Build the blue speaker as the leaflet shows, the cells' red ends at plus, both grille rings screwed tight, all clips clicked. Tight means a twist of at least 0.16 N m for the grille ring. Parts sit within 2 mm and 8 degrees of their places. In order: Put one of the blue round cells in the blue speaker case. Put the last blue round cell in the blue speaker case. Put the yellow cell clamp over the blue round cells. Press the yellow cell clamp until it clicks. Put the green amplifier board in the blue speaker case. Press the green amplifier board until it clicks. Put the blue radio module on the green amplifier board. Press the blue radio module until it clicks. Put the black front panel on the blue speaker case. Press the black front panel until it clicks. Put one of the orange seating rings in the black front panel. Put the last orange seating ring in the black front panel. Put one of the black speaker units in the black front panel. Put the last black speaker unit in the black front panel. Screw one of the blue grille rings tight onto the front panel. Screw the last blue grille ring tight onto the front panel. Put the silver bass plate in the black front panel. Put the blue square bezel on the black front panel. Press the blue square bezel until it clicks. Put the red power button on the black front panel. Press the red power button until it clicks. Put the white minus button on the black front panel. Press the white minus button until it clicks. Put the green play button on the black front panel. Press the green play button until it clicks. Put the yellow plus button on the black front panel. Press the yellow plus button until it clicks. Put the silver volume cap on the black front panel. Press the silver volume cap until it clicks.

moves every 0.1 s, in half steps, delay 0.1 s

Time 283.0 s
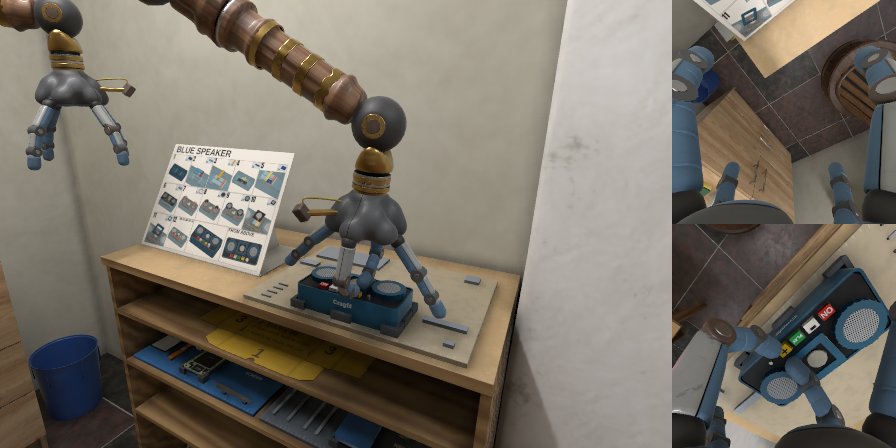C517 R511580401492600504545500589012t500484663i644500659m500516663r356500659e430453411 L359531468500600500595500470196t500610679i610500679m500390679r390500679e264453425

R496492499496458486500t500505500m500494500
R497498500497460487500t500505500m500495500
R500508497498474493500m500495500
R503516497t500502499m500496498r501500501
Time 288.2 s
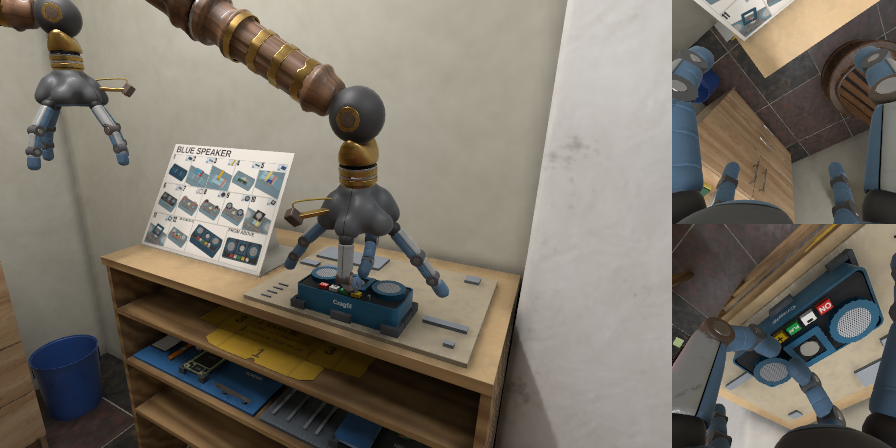C517 R514575405503599512527488596019t500480663i642500661m500519663r358500661e425452410 L359531468500600500595500470196t500610679i610500679m500390679r390500679e264453425

R520504551493430502500
R515508548493430502500r499500499
R514506543494428501500i501500499
R515506533494428501500i501500499
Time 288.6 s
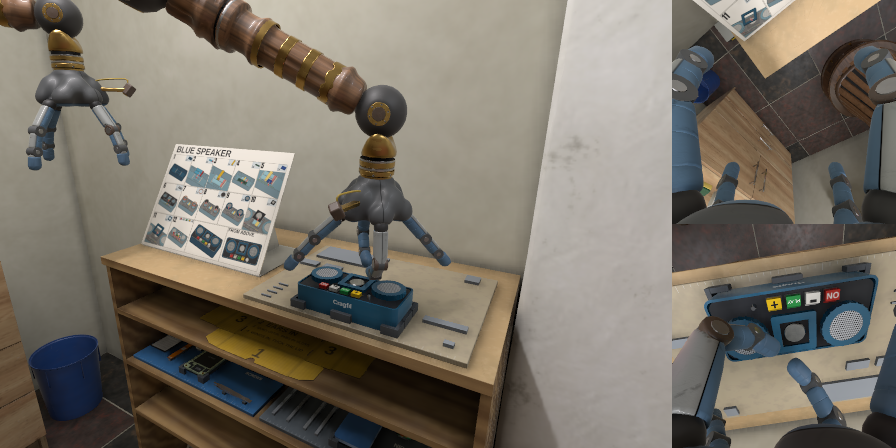C517 R517576416495600505472494596020t500480663i645500658m500520663r355500658e429457411 L359531468500600500595500470196t500610679i610500679m500390679r390500679e264453425

R515510526494428498500
R515518523494432498500
R514528517494438498500
R510536510497458497500
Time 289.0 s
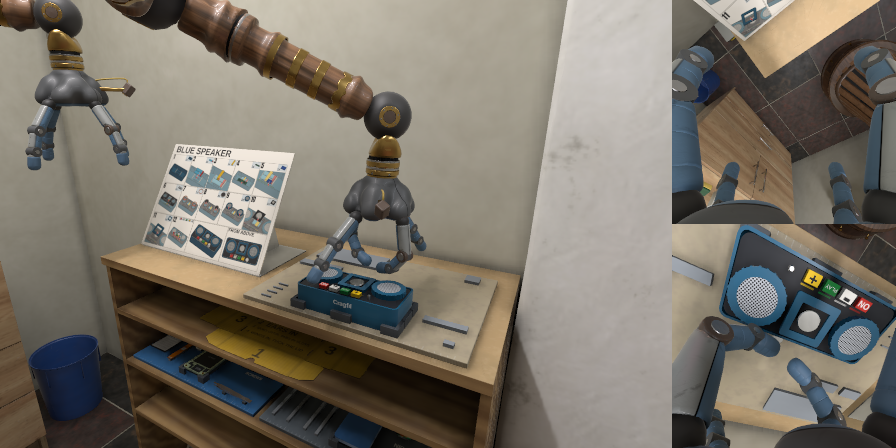C517 R521579422495600497426499567020t500480663i646500657m500520663r354500658e431464412 L359531468500600500595500470196t500610679i610500679m500390679r390500679e264453425

R505540504500478497500
R503526500501492498500
hold
hold
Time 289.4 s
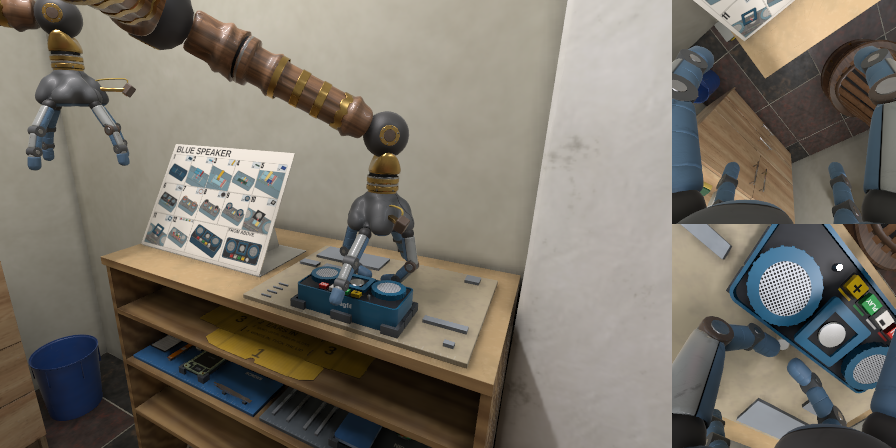C517 R522586423497600495416500555020t500480663i646500657m500520663r354500658e432468413 L359531468500600500595500470196t500610679i610500679m500390679r390500679e264453425

hold
R500514497
R500528497
R503528497
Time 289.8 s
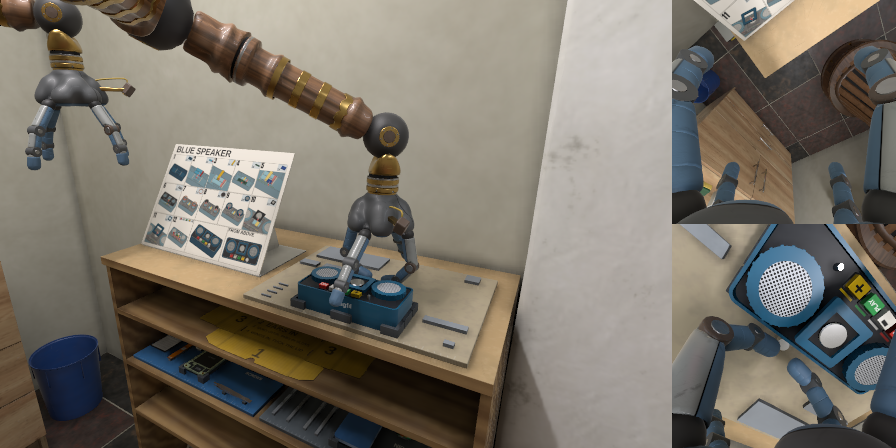C517 R521588423497600496416500555020t500480663i646500657m500520663r354500658e432470413 L359531468500600500595500470196t500610679i610500679m500390679r390500679e264453425

R503520497
hold
hold
hold
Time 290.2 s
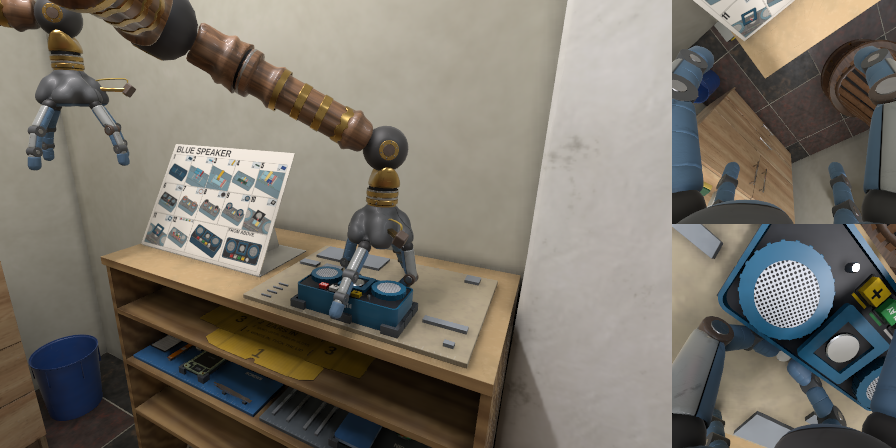C517 R522592423497600495417500555020t500480663i646500657m500520663r354500658e433472413 L359531468500600500595500470196t500610679i610500679m500390679r390500679e264453425

hold
R501500498t500503500m500497500
Rt500506500m500494500
hold
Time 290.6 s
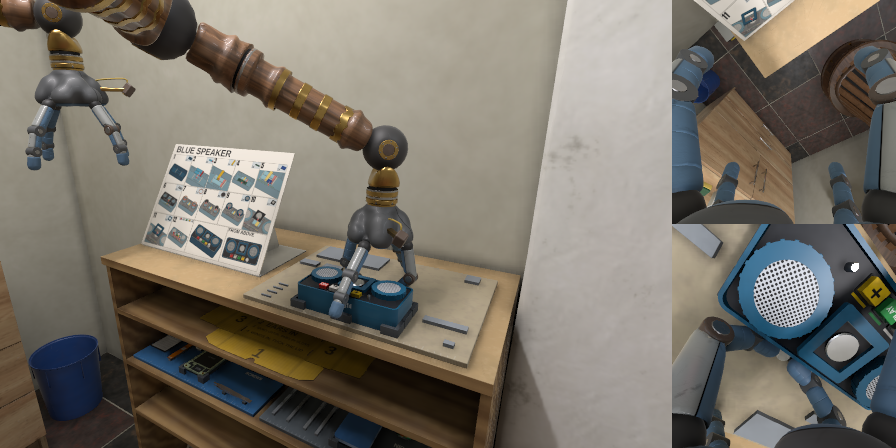C517 R522592423497600496417500555015t500483663i646500657m500517664r354500658e433472413 L359531468500600500595500470196t500610679i610500679m500390679r390500679e264453425

Rt500506499m500494499
Rt500502498i499500501m500497497r501500501
Rt500503496i496500504m500494494r504500504
R501500496i493500506r507500506
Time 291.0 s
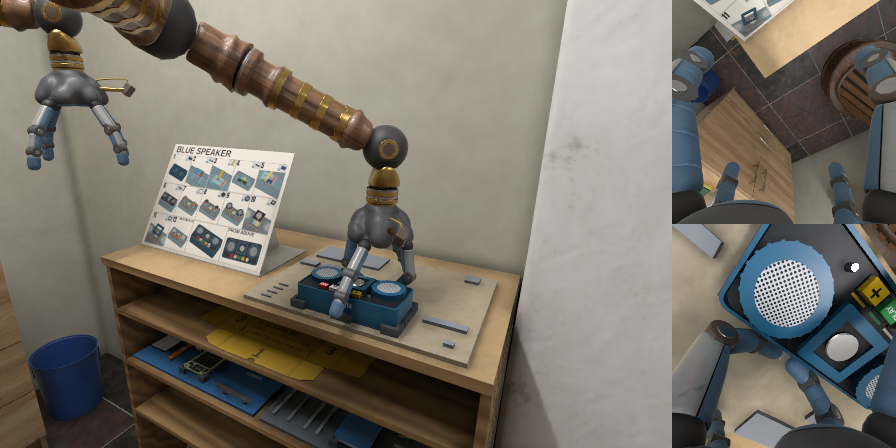C517 R522592423497600496417500555011t500485663i645500658m500515663r355500659e433472413 L359531468500600500595500470196t500610679i610500679m500390679r390500679e264453425

R501490496t500504497i492500506m500494496r508500507
R501474498t500504498i492500506m500494497r508500506
R501450496500498500500i492500506r508500506
R499432489i492500505
